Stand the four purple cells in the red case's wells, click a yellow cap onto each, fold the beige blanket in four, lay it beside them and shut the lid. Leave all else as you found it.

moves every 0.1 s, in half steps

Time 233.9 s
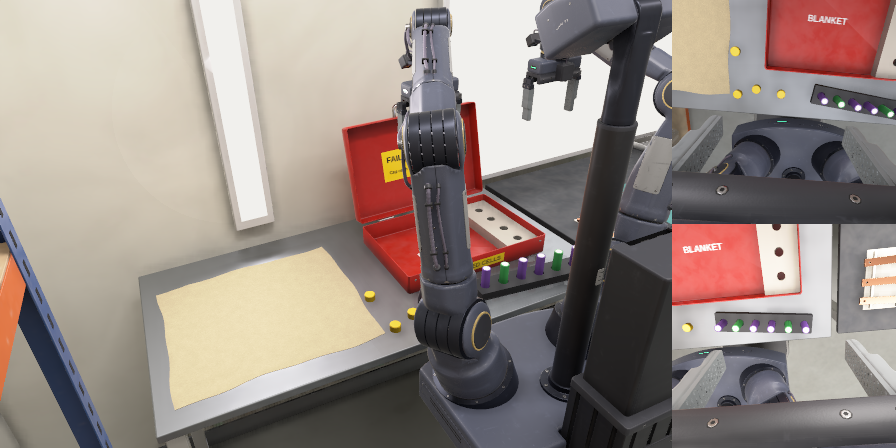C530 R616605544500600500593500536110e656579486 L542604515500600500593500537110e533576443

R500498498 L500498498
B498495500
B494483500
B489471500
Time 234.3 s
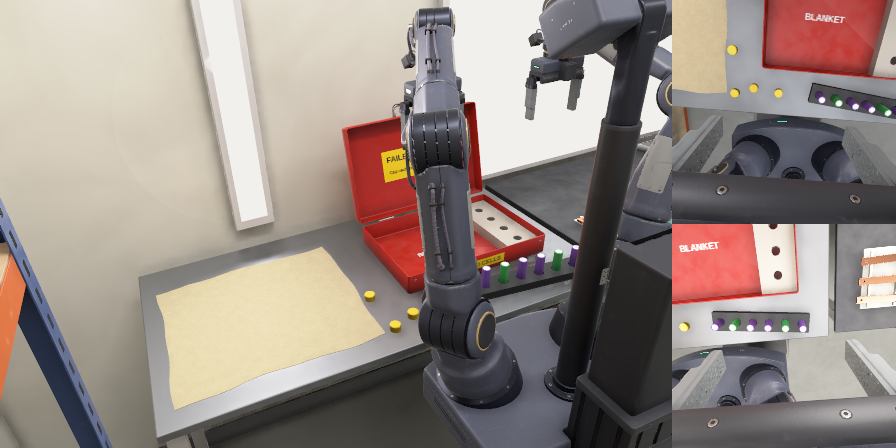C530 R620605544500600500593500536110e659579486 L546604515500600500593500537110e536576444

B487466499
B489471499
B495484500
L490502498
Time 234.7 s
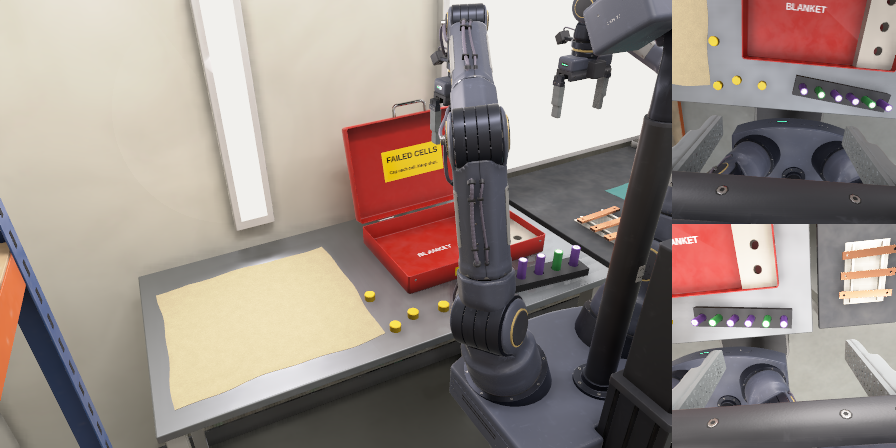C530 R633605545499600500593501536110e671579486 L559604516499600500593501537110e548576444

R486498497
hold
hold
hold
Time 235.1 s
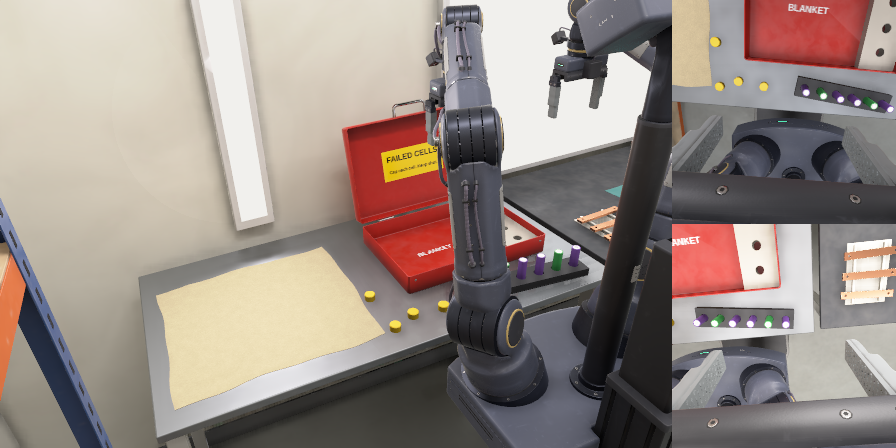C530 R631605545500600500593500536110e671579486 L557604515500600500593500537110e547576444

hold
hold
E504506
E514524
E525545
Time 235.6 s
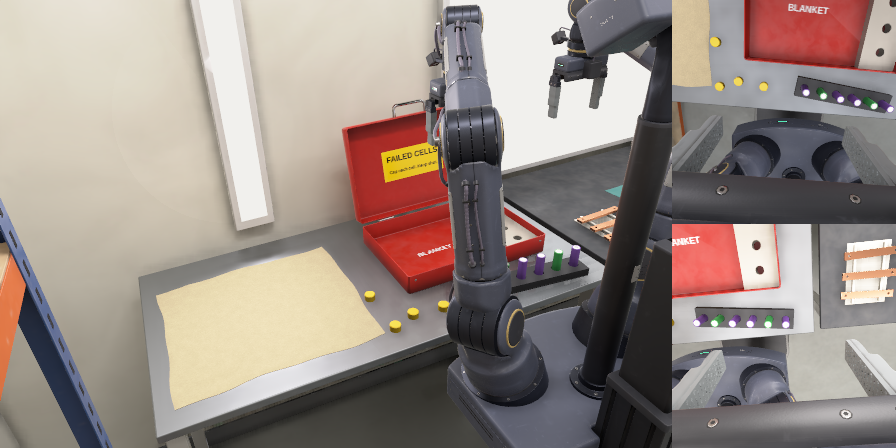C530 R631605545500600500593500536110e671579486 L557604516500600500593500537110e547576444

E530552
E523540
hold
hold
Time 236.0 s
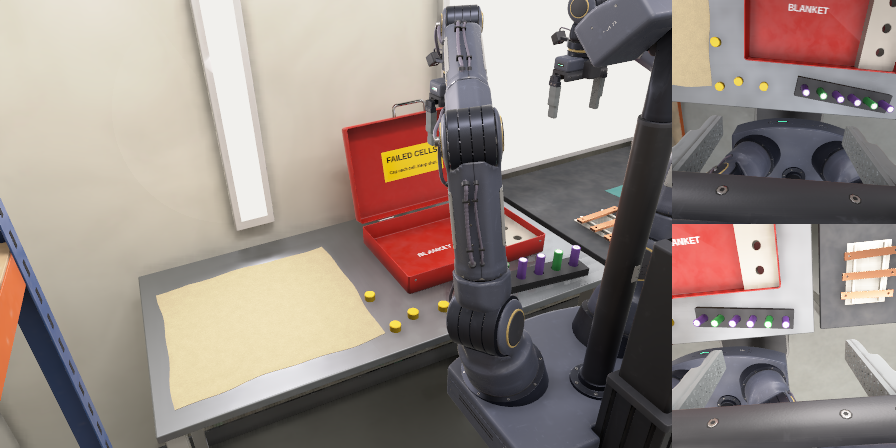C530 R631605545500600500593500536110e671579486 L557604515500600500593500537110e547576444

hold
hold
hold
hold
R504522491500502500460 L474510490500500500460
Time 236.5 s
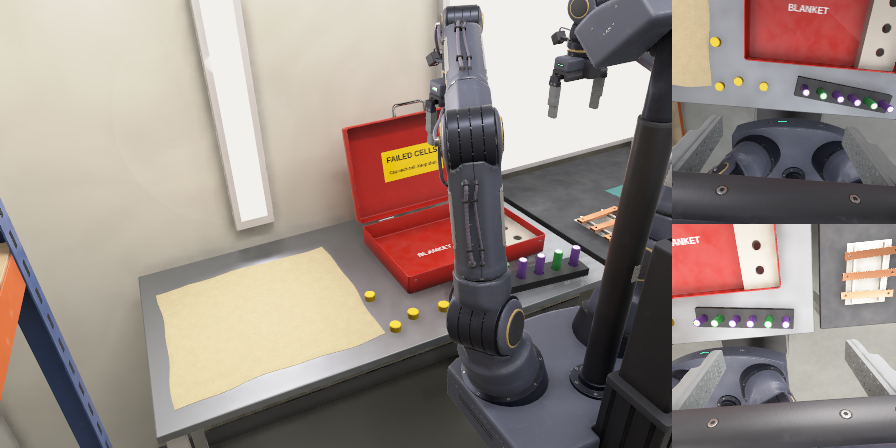C530 R631605545500600500593500536110e671579486 L557604515500600500593500537110e547576444

R506550485500502500460 L445524483500500500460
R511576478500504500460 L418534474500500500460
R512590475 L406540472500500500460
R513598473500504500460 L400542471500500500460
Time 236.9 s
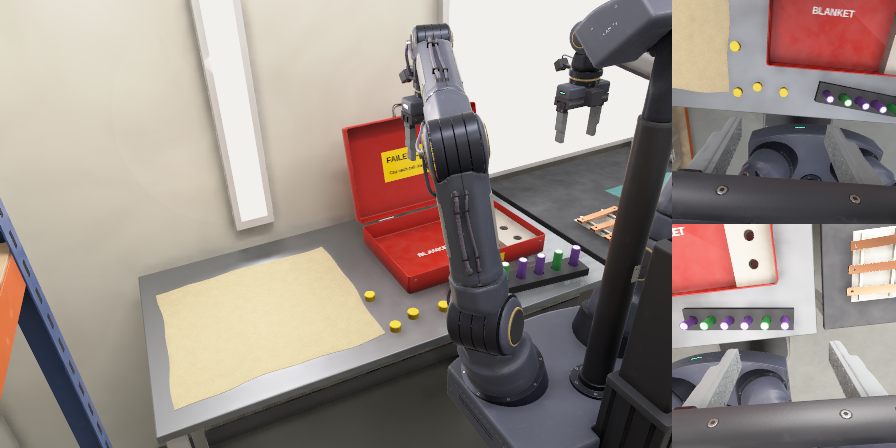C530 R633622541500600500594500534073e676580479 L540612511500600500593500537069e540576437

R512596475502504501460 L401542472
R514598475502506501470 L399544473
R515596474500506500500 L398544471
R513596473500504500500 L401542472
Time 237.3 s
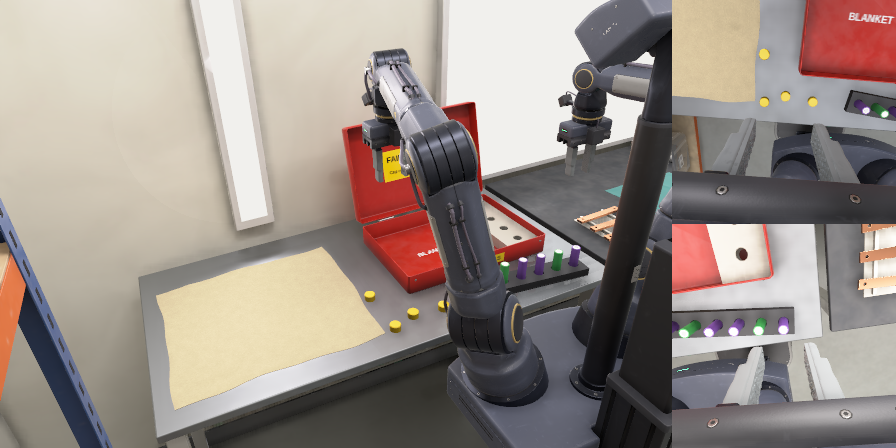C530 R636643536500600500595500530036e680580472 L519621505500600499593500537051e533577431

R513598473500504500500 L398542471
R515600474500504500500 L400542471
R514596475500504500500 L400544471
R512580479500504500500 L400544471502500501500
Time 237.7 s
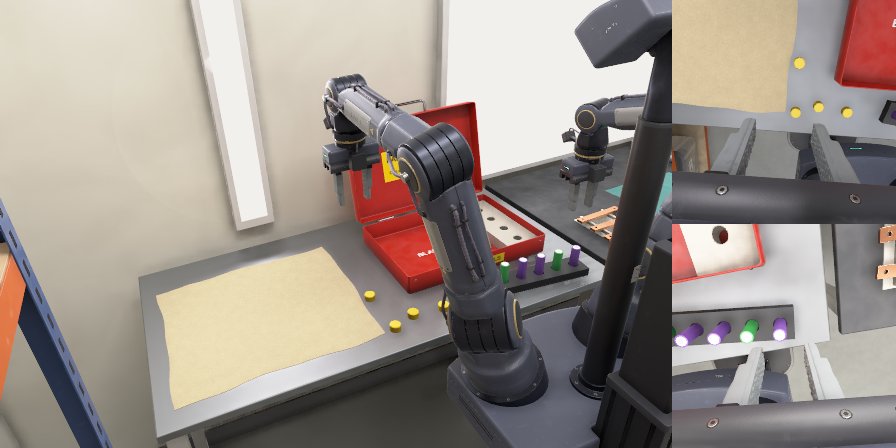C530 R639663531500600500596500528036e681581469 L498631500500600500593500537051e531578429

R509558482500504500500 L401542472
R505532487 L400542471
R502510494 L399542473
L399542473e493506555
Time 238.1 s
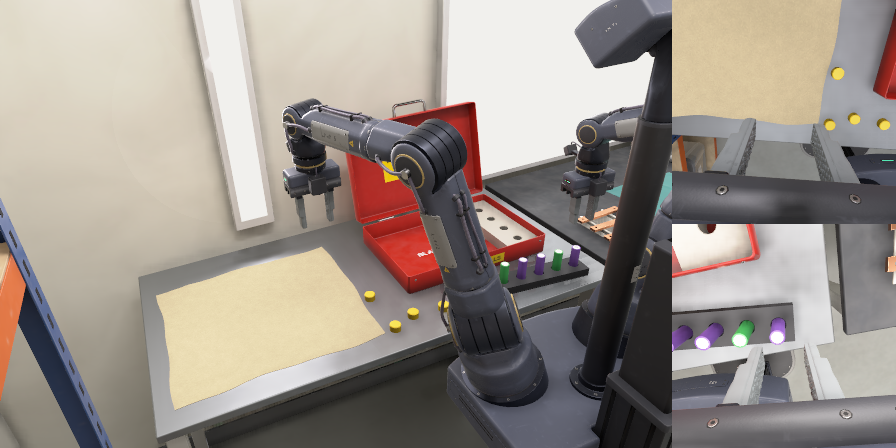C530 R639669529500600500596500526036e680580470 L476640494501600500593499537051e529579435

L401542472
L400542471
L403542473
L415536475
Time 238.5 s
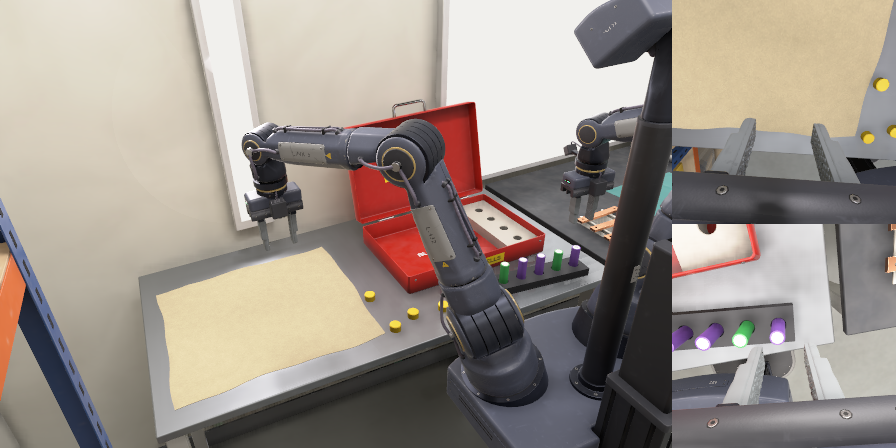C530 R639669529500600500596500526036e680581470 L456649489501600500593499537051e524582448

R501500498 L433528480
L463514490
hold
hold
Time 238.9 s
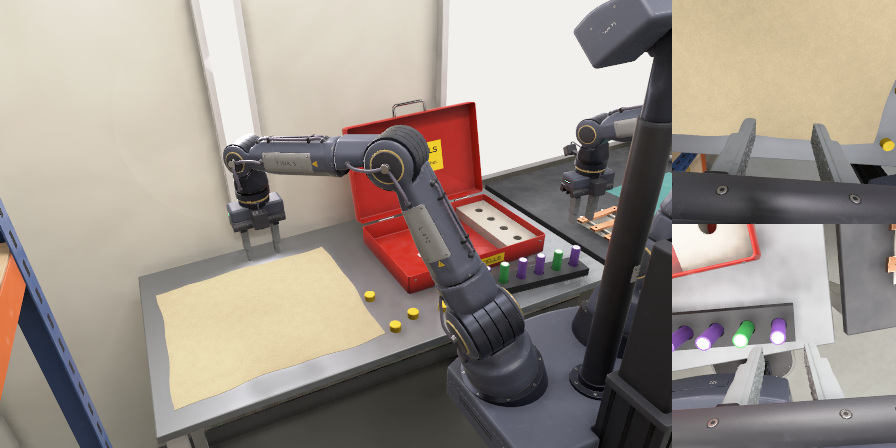C530 R639669529500600500596500526036e680581470 L449652487500600500593500537051e519586453

hold
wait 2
R503498499 L503498497
hold
hold
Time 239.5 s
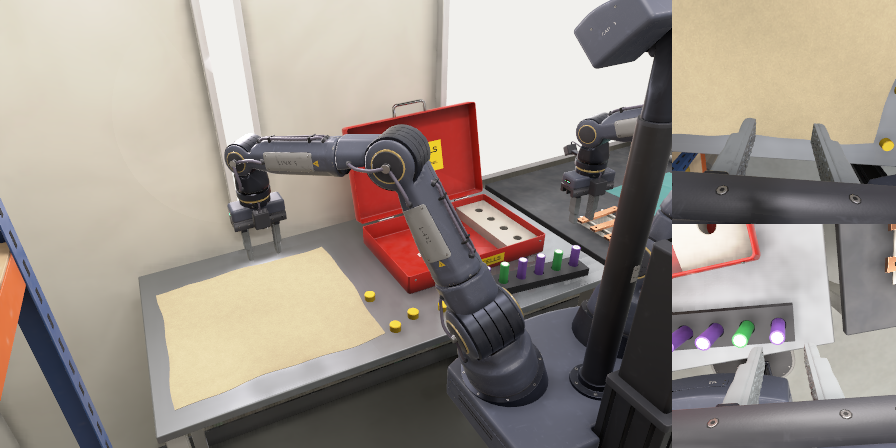C530 R639669529500600500596500526036e680581470 L449652487500600500593500537051e519585452

L503498499
hold
L503498499500502500500
R499510491 L501498498
R494528478502500501500
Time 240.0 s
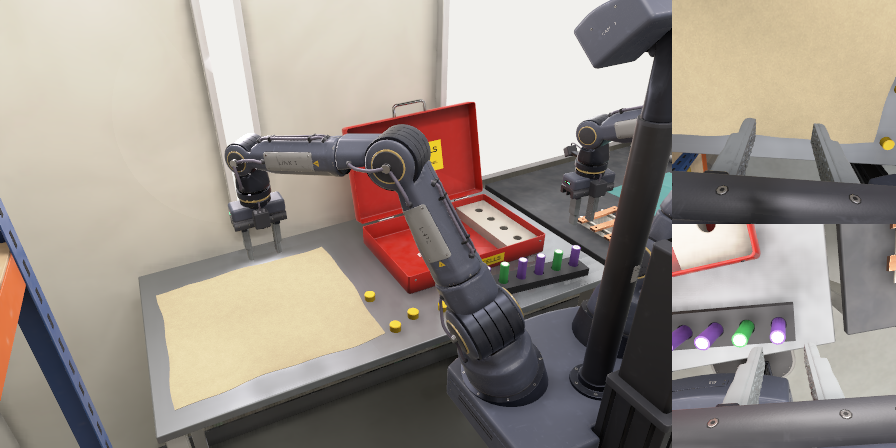C530 R639671528500600500597500526036e680581470 L449652487500600500593500536051e519585452

R491558475
R495586485
R500594494
R501574498
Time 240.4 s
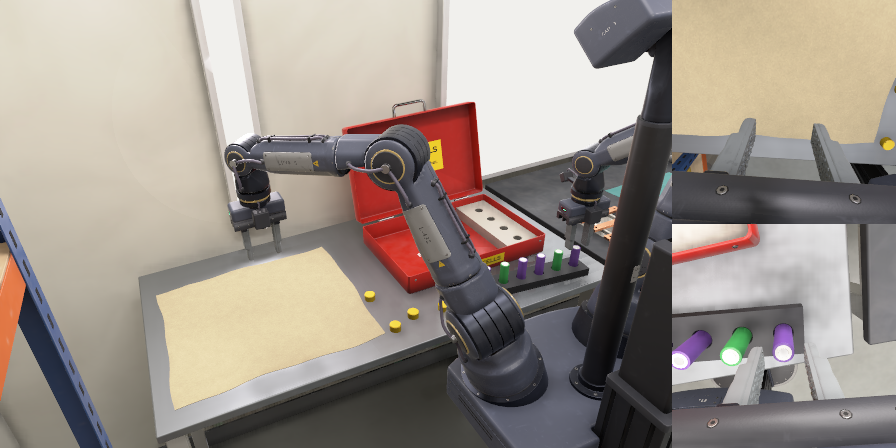C530 R638688525500600500597500526036e677580477 L449652487500600500593500536051e519585452

R501544498499500502464
R501522498
R503506499502500501500
R503500499
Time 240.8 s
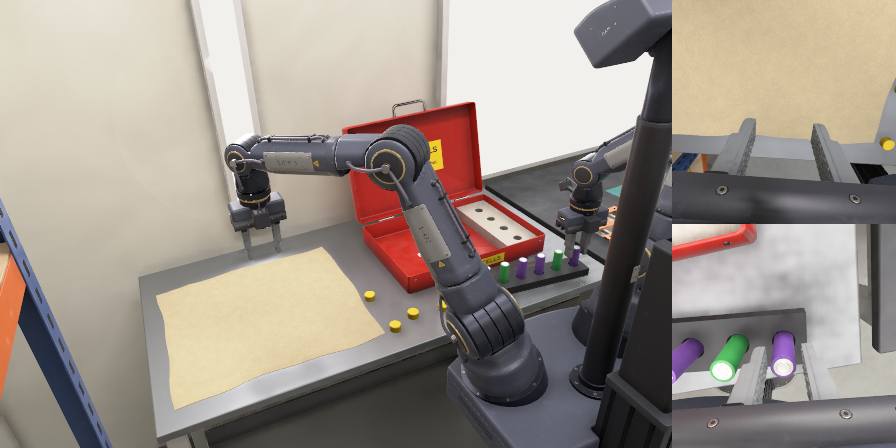C530 R638692525500600500597500526024e675580482 L449652487500600500593500536051e519585452

hold
hold
hold
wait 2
R500468500
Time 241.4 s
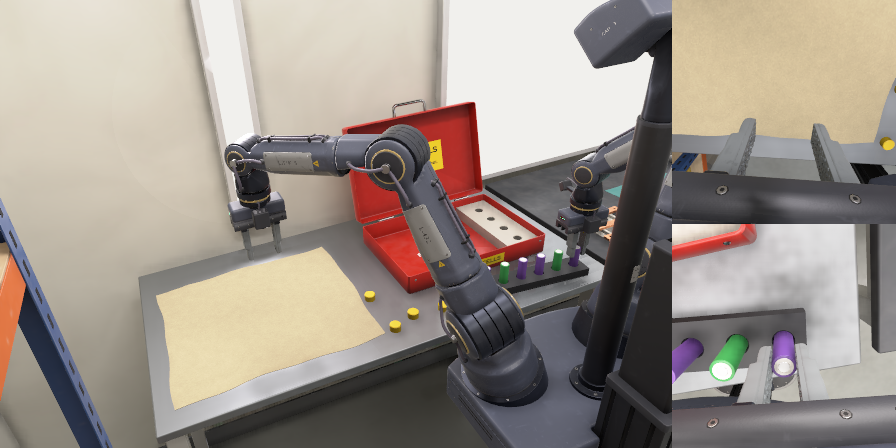C530 R638692525500600500597500526020e675580481 L449652487500600500593500536051e519585452

R499436502
R492410510
R483406526
R466424553498498499500
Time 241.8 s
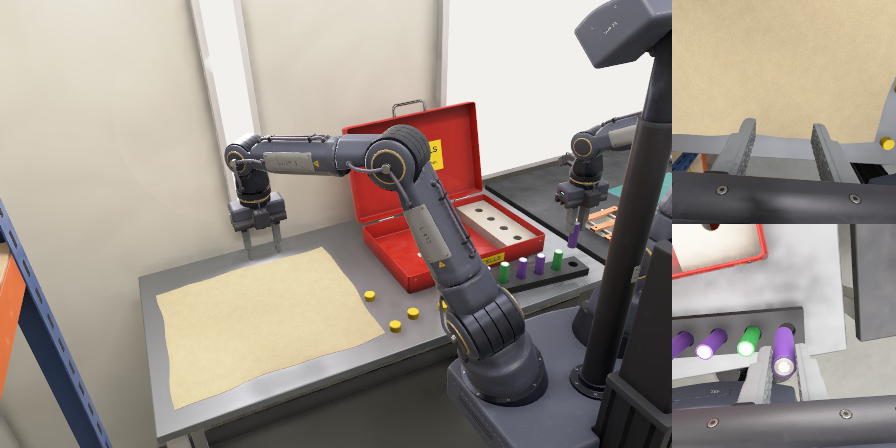C530 R636674529500600501596500526020e679580473 L449652487500600500593500536051e519585452

R452454578
R441482595500496500500
R440496599502496501500
R440502599502494501500
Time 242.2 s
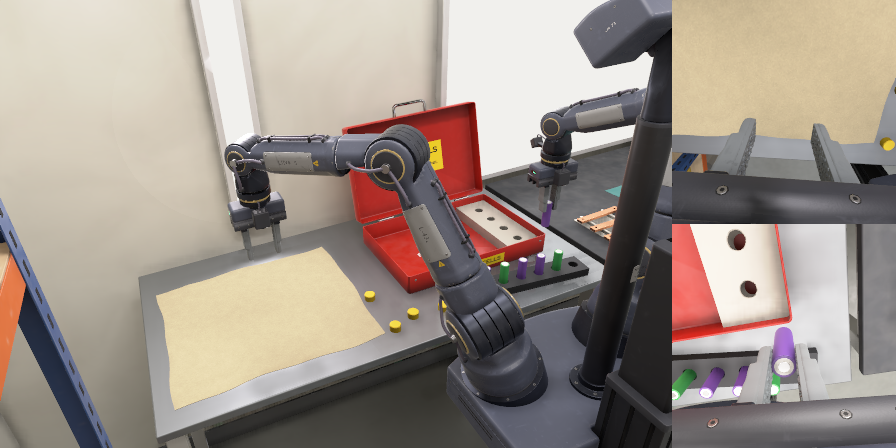C530 R623670549500600500596500529020e670580490 L449652487500600500593500536051e519585452

R440502599500494500500
R440504599502494501500
R440504599502496501500
R440502599502496501500
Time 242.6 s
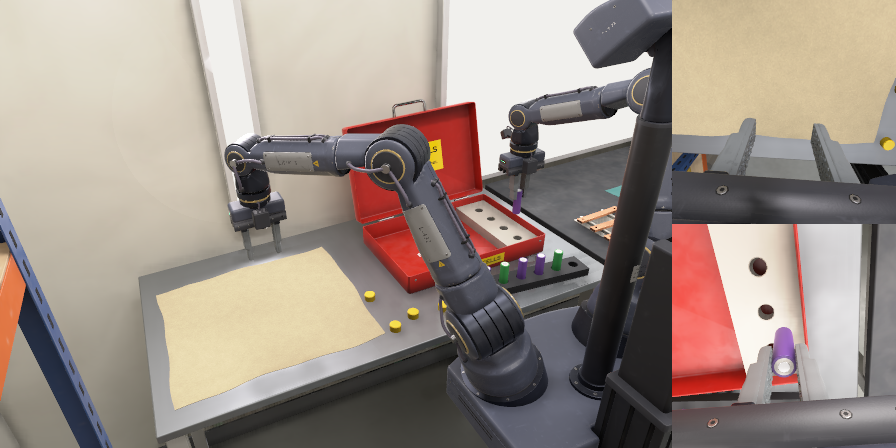C530 R611671570500600499595500532020e657585508 L449652487500600500593500536051e519585452

R440502599502494501500
R440502597502494501500
R441502595500496500500
R447502585500496500500
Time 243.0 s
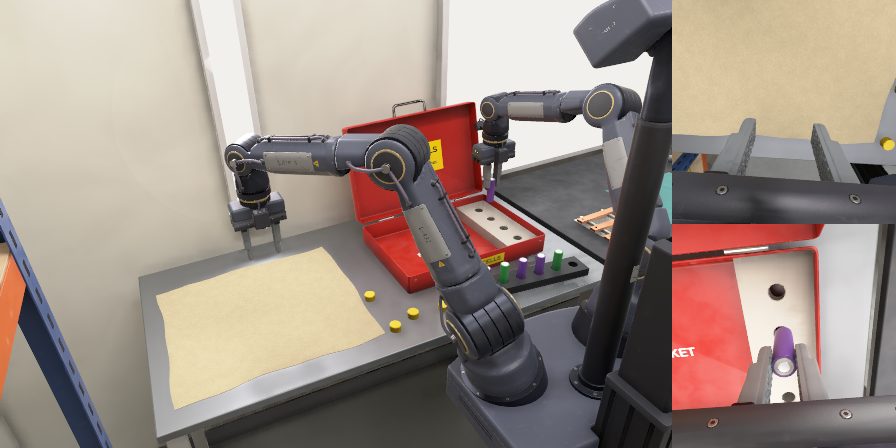C530 R598671590500600499593500536020e643596525 L449652487500600500593500536051e519585452

R461502566502496501500
R482500536
hold
hold
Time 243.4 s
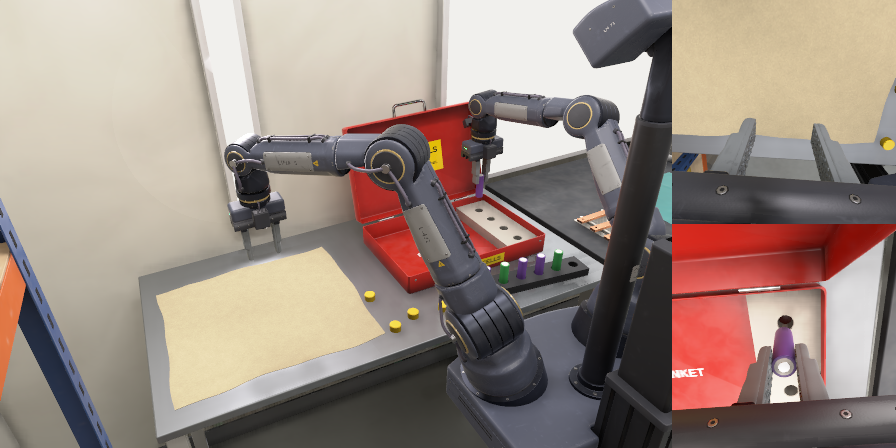C530 R594672597500600500593500537020e636604531 L449652487500600500593500536051e519585452

hold
R503522499
R505546498
R505556498
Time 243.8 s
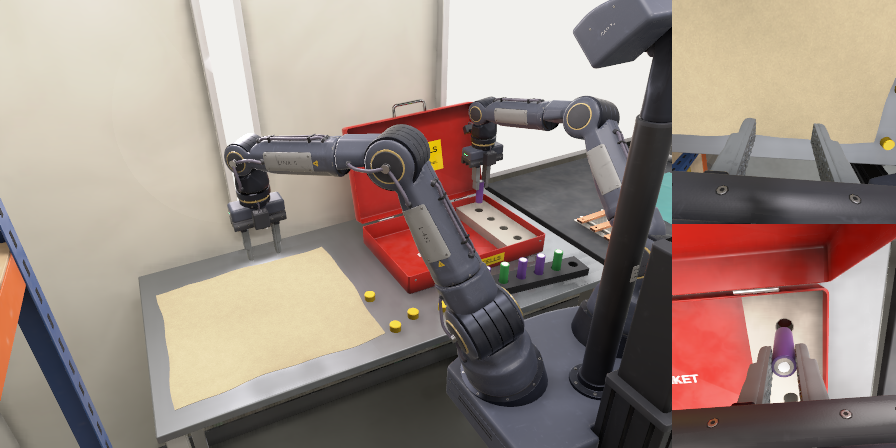C530 R594678597500600500593500537020e636605532 L449652487500600500593500536051e519585452

R503548497
R503544497
R503538499
R503534499
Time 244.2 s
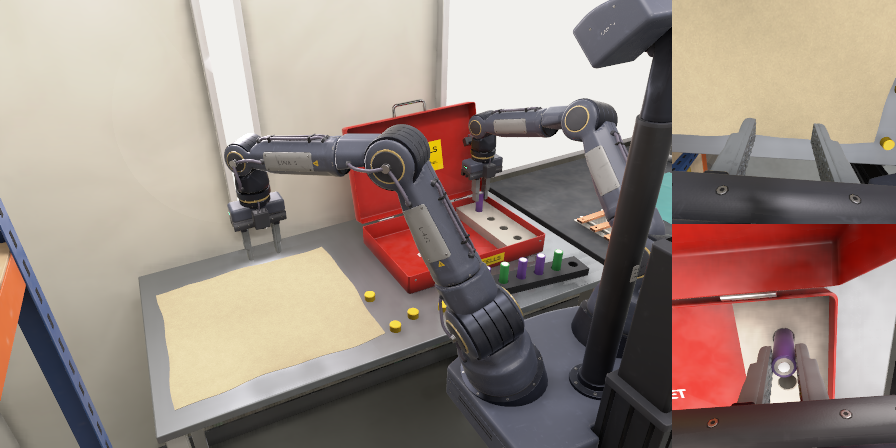C530 R595687597500600500593500537020e636607533 L449652487500600500593500536051e519585452

R501532498500500500516
R501520498
R501508498
hold
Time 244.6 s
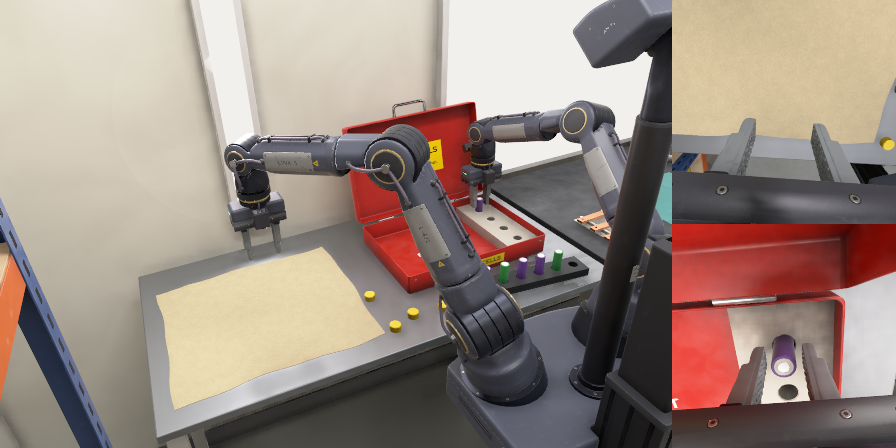C530 R595691597500600500593500537036e636608534 L449652487500600500593500536051e519585452

hold
hold
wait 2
R503472499
R504444495
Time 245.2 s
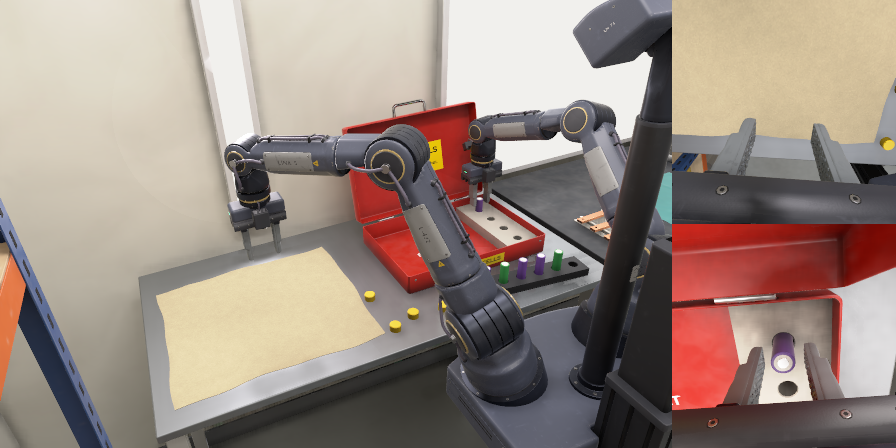C530 R595688597500600500593500537036e636608534 L449652487500600500593500536051e519585452

R507422477
R513424451500502500500
R519446424500504500500
R525476404500504500500
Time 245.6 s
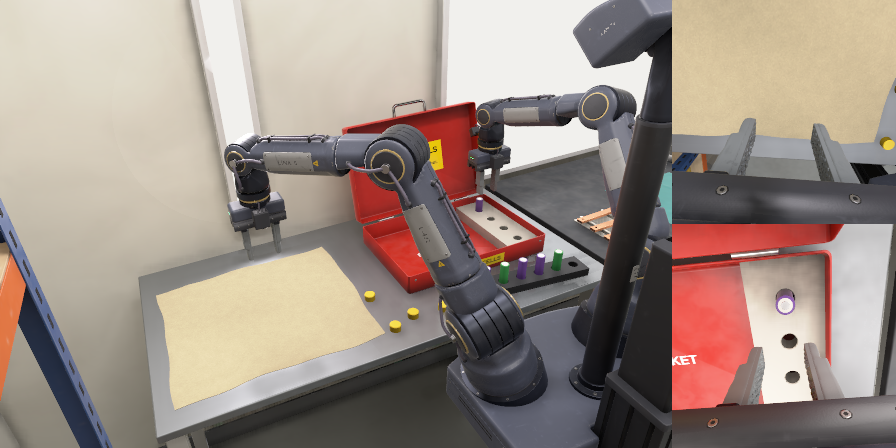C530 R597675585500600500594500535036e641597525 L449652487500600500593500536051e519585452

R528496395500504500500
R528500395500504500500
R529502393497504501500
R529504393497504501500
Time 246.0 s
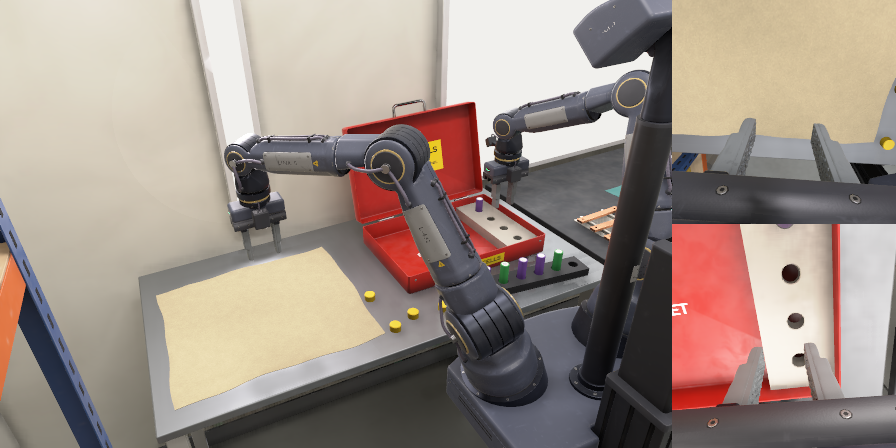C530 R603675563500600500594500533036e651587512 L449652487500600500593500536051e519585452

R527504392498506499500
R526502394
R526502394500504500500
R528502397499504502500
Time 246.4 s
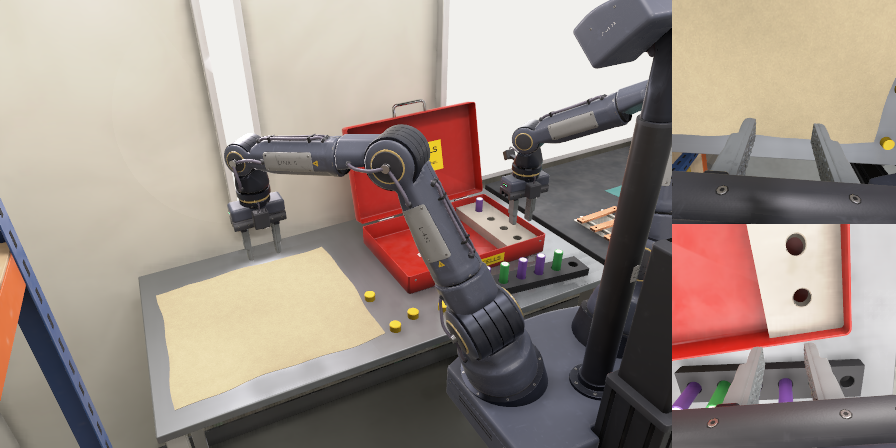C530 R608676541500600501596500530036e660581498 L449652487500600500593500536051e519585452

R528502395499504502500
R528502397498504499500
R522502410498504499500
R519502430498504499500
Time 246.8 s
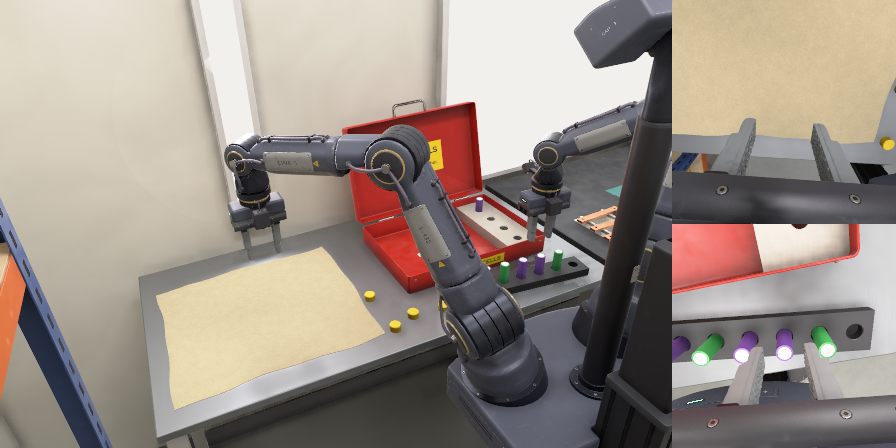C530 R613677522500600501596500527036e670579486 L449652487500600500593500536051e519585452

R511502461
hold
hold
hold
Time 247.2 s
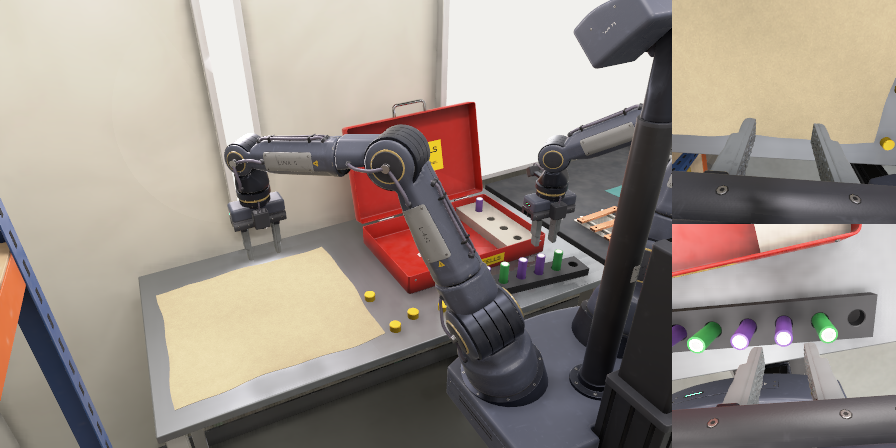C530 R614677519500600500597500526036e672579483 L449652487500600500593500536051e519586453

R501514498
R501532498
R501552498
R502560501
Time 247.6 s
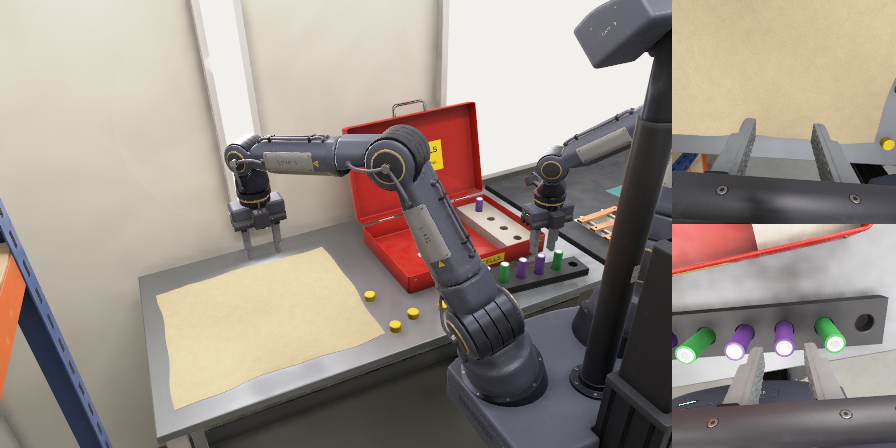C530 R614685519500600500597500526036e669579487 L449652487500600500593500536051e519585452

R503550499
R503532499500500500464
R501518498
hold
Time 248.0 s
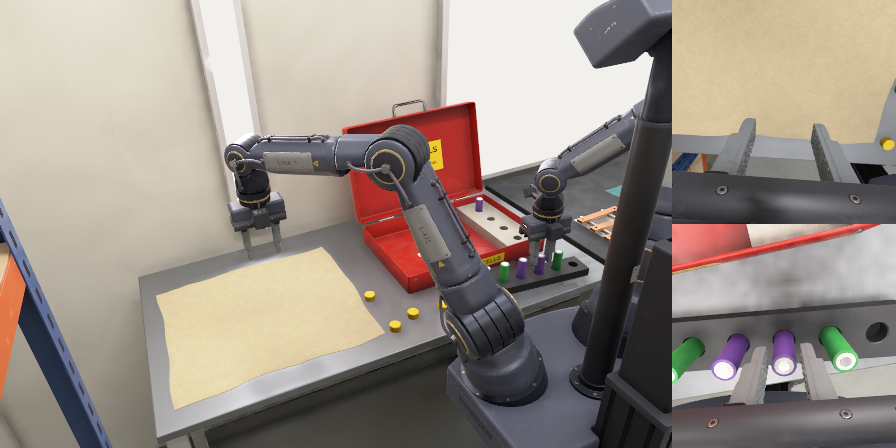C530 R614692519500600499597500526022e664579492 L449652487500600500593500536051e519585452

hold
hold
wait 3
R503472499
R502442501
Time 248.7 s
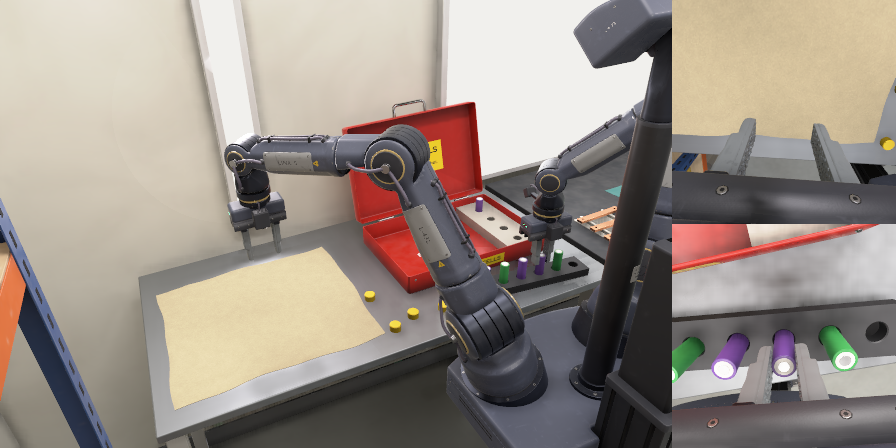C530 R614690519500600500597500526020e665579491 L449652487500600500593500536051e519585452

R499418508
R498408523
R490422554500498500500
R484450580500496500500
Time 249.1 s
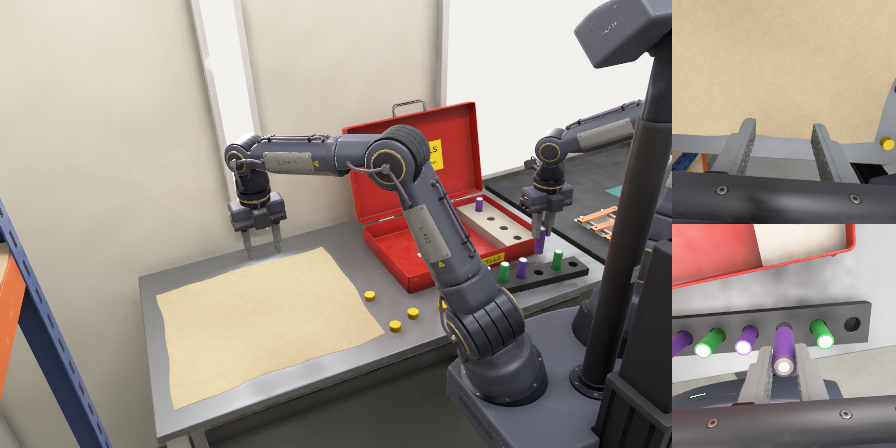C530 R613673524500600500596500527020e671579485 L449652487500600500593500536051e519585452

R480478600500494500500
R479494603502494501500
R479502603502494501500
R480502606502494501500
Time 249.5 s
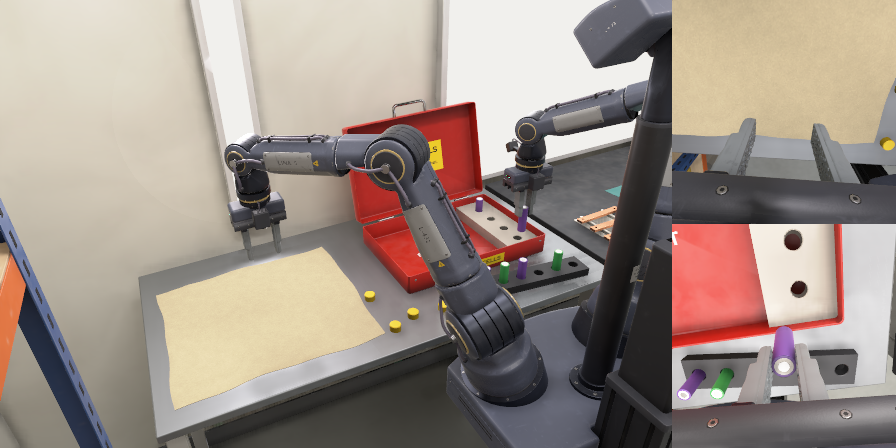C530 R608670546500600499595501531020e661580497 L449652487500600500593500536051e519585452

R480502606502494501500
R479502608502494501500
R477502607503494499500
R479502603
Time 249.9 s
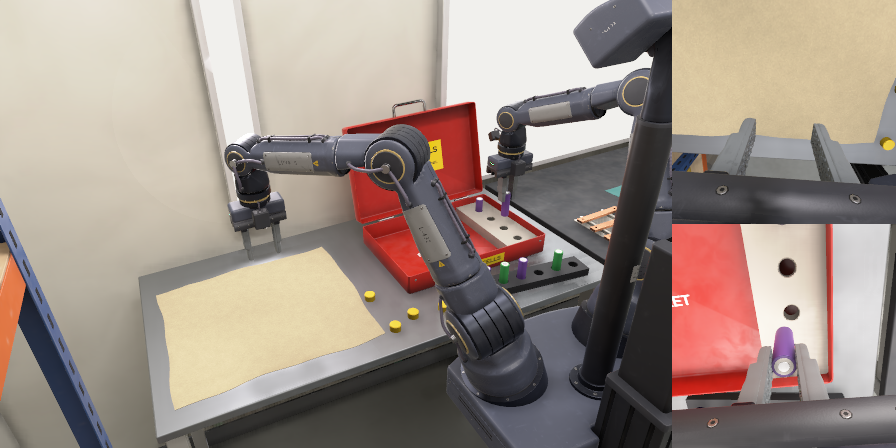C530 R603671568500600500594500535020e651586511 L449652487500600500593500536051e519585452

R483502588502496501500
R488502568
R492500538502496501500
hold
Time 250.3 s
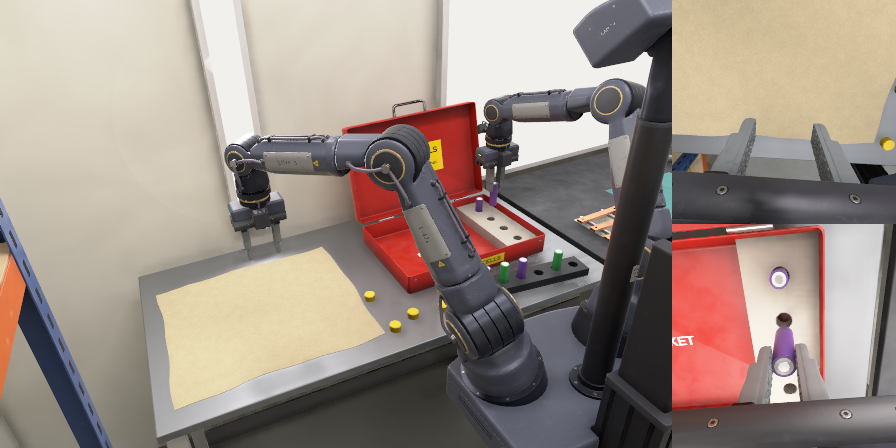C530 R600671583500600500593500537020e645593521 L449652487500600500593500536051e519585452

hold
hold
R502524501500502500500
R502548501498502499500
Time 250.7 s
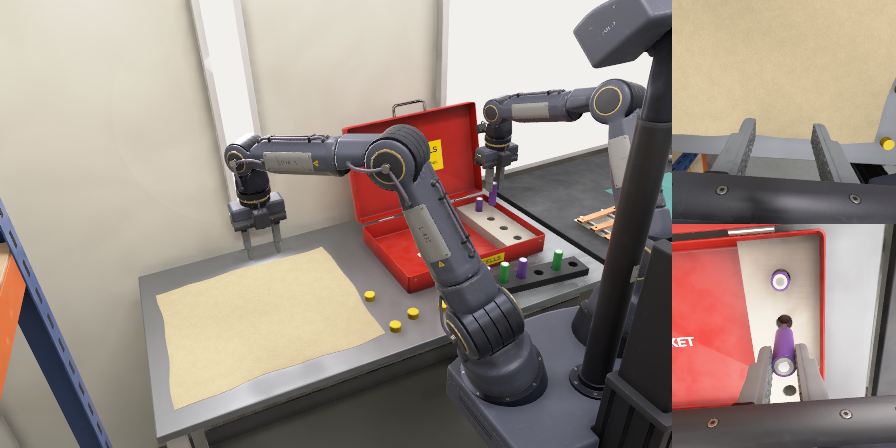C530 R600673583500600501593500537020e644593521 L449652487500600500593500536051e519585452

R503558499
R503550499
R503544499
R503540499
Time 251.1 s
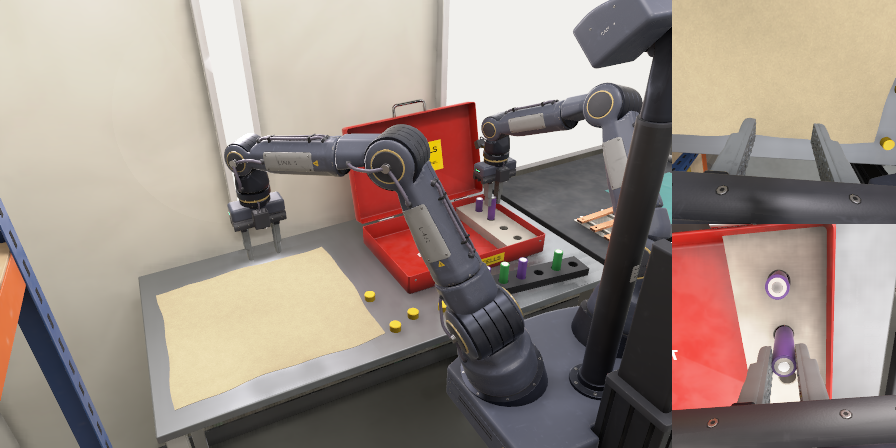C530 R600684583500600500593500537020e643596524 L449652487500600500593500536051e519585452

R503534499
R503532499500500500516
R503520499
R501508498
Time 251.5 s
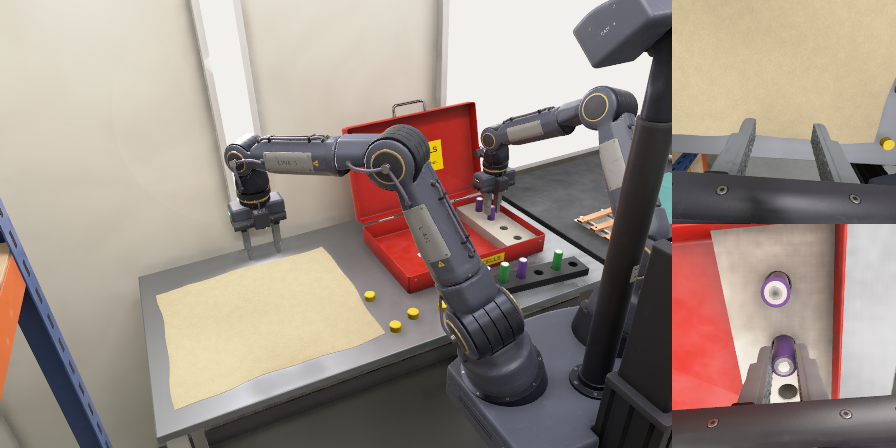C530 R600691583500600499593500537020e642598526 L449652487500600500593500536051e519585452

R501500498
hold
hold
hold
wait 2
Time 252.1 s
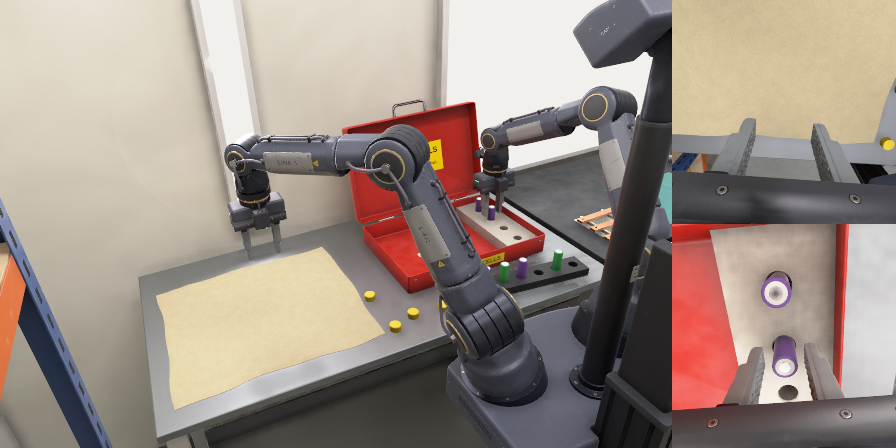C530 R600691583500600500593500537036e642598526 L449652487500600500593500536051e519585452

R503472499
R502444494
R502424477501502503500
R503424454
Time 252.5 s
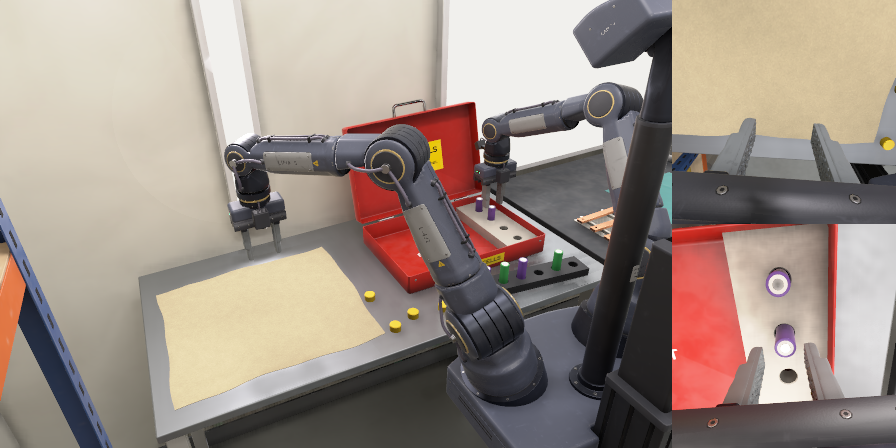C530 R600682581500600500593500536036e644594522 L449652487500600500593500536051e519585452

R503448426500504500500
R503478405500506500500
R505496394
R505502394500504500500
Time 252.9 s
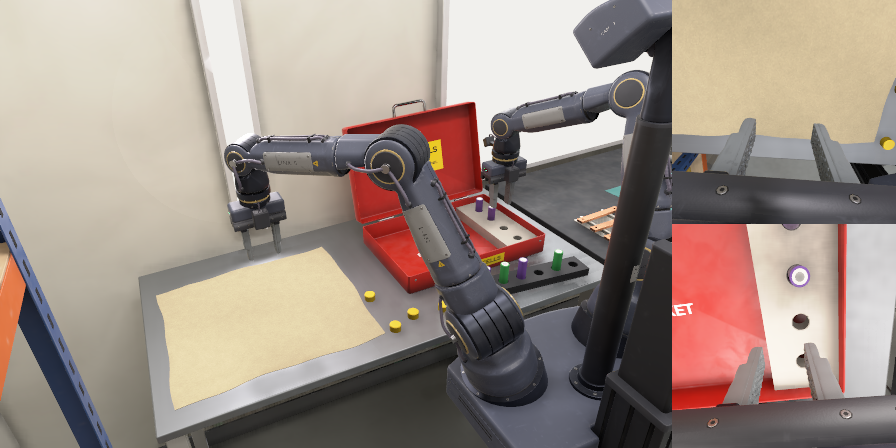C530 R601675563499600501594500534036e650586510 L449652487500600500593500536051e519585452

R504504392498506499500
R503504394498506499500
R504502392500504500500
R506502393500504500500
